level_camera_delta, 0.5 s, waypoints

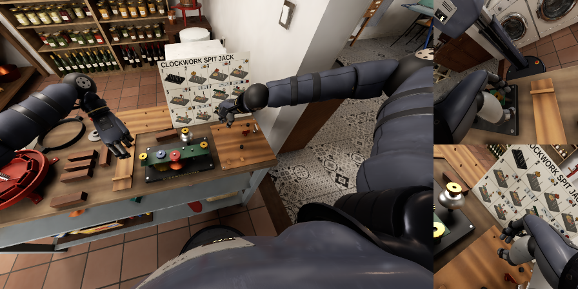R 38 462 440, -4 100 2, -54 -4 84, 16, tips 15 31 124, 23 62 125, 6 62 125, -10 40 66, -21 39 59. L -336 450 292, 1 100 0, -62 1 79, 34, tips 15 -22 124, 23 -71 126, 6 -71 125, -10 -40 66, -22 -40 59. Base. Camera 1403, 0 82 58, 100 0 0

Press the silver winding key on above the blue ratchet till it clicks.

R576519521502432501501t500500500i500500500m500500500r500500500l501500499 L500500500500500500501t500500500i500499500m500500500r500500500l501500500
